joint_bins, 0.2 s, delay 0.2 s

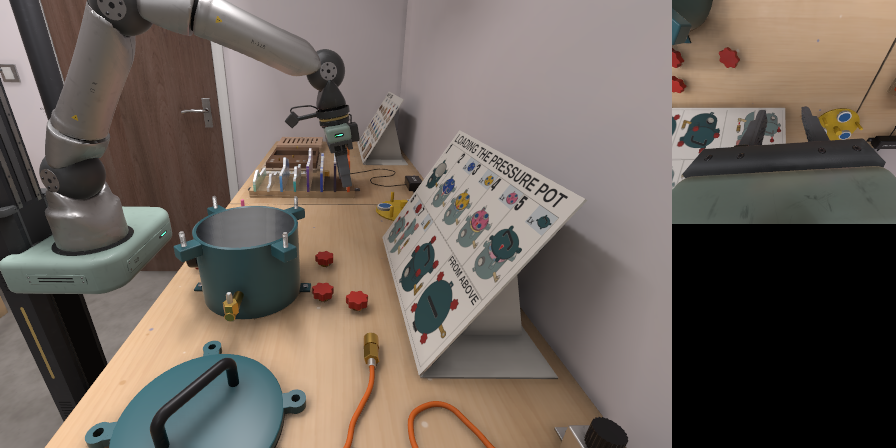R joints 16 29 25 87 -13 56 5, 634 21 161, 19 3 -98, -12 99 1, 50. Torso joints 480. Base. Camera 619 -741 396, 0 91 -42, 100 1 1

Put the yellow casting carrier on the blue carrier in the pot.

111 145 126 105 121 127 134 115 128 128 128 128
